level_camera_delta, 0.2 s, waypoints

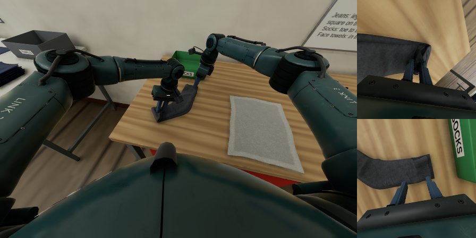R 96 390 553, -26 96 9, 30 -1 95, 48. L -88 429 390, -34 93 -13, -87 -37 -31, 14. Base. Head -5 52. Camera 1277, 0 79 61, 100 0 0

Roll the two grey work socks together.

R500499500 L507499502506500485513 B500500500
